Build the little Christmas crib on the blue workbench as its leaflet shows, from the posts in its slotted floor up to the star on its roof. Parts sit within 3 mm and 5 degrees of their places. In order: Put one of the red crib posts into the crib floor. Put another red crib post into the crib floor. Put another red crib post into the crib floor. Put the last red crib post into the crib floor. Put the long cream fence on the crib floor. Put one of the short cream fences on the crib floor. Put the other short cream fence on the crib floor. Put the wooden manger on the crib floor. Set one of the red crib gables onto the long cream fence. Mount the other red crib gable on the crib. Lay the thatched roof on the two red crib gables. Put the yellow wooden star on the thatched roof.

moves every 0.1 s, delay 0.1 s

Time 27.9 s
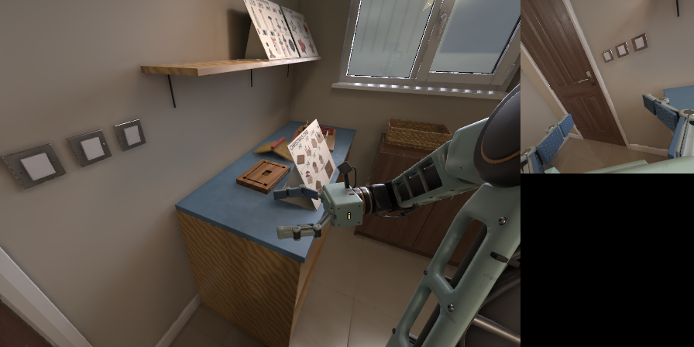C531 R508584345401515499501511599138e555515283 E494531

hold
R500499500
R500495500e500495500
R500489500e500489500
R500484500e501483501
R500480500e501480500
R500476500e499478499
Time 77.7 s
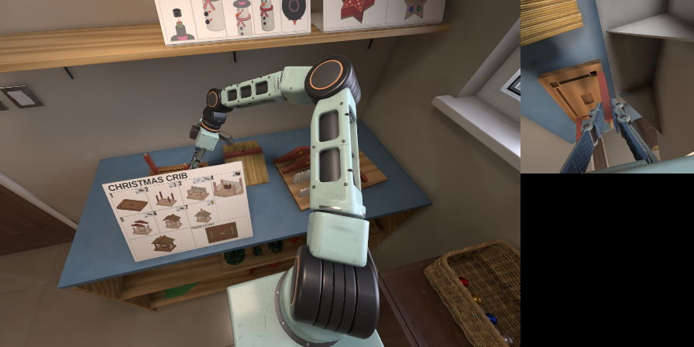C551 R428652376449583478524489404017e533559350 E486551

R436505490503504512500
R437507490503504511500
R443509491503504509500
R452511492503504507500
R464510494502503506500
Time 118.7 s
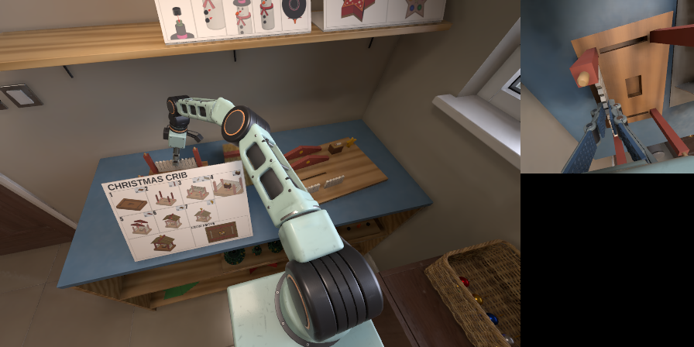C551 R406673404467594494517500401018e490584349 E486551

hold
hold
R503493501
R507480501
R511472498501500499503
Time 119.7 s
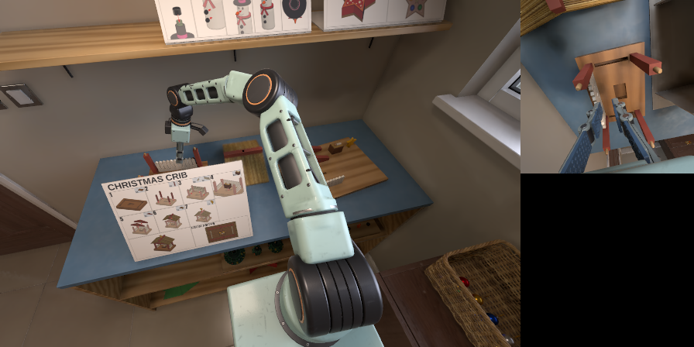C551 R421657395471596499523506403024e509558349 E486551

R563494492501494496500
R566499500499495495500
R566503502498496495500
R567506501498496496500e541495496
R566508499498497496500e540497495
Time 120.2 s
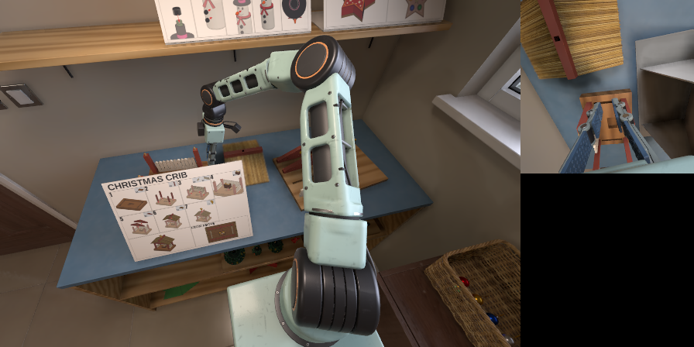C551 R456656393478597498532505405024e532547345 E486551

R567508498498497494500
R566508496498497493500
R565508493499498493500
R565508490500498491500
R565508487502499490500
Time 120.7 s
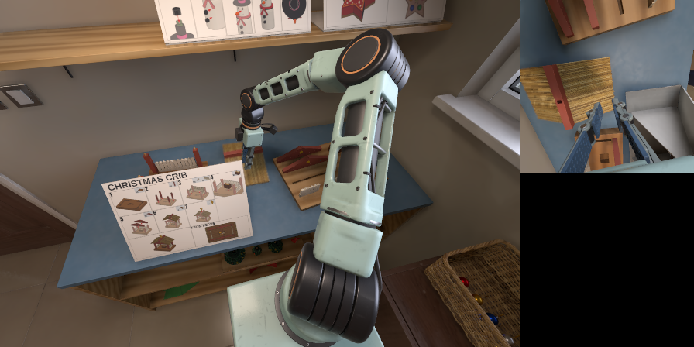C551 R492661390490599496536500407024e548542339 E486551

R564508484504499488500e513480481
R564508482505499487500
R563507481505500486500
R563507480505500485500
R560506480505500485500
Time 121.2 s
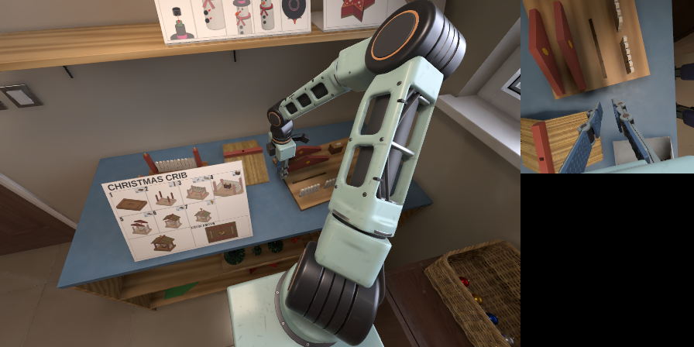C551 R527665380513599505537500407024e551530328 E486551

R557506482505500486500e492487489
R547505485504501488500e493492493
R536504489503501491500e494495497
R521502494502500494500e495497499
R508500498e497499501
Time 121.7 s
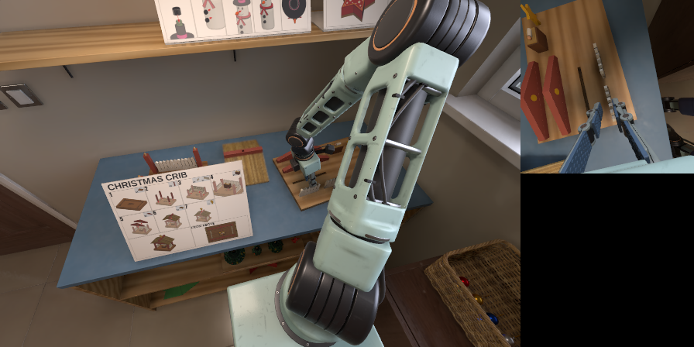C551 R549667373530594512537500407024e549525324 E486551

Re498500501
R500500500500500499500
hold
hold
R503510501
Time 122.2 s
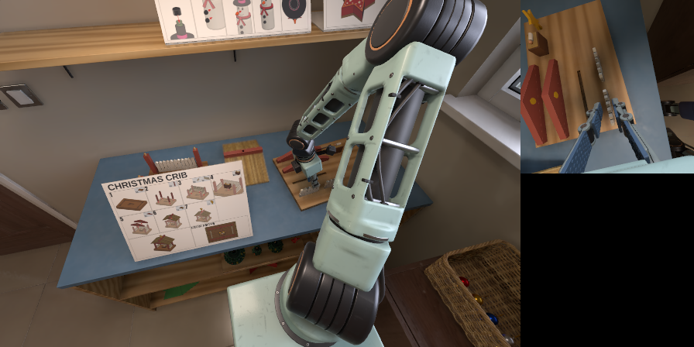C551 R550667373532594512537500407024e548525324 E486551

R505520503
R506522503
R504518502
R503514501
R502511501501500500476
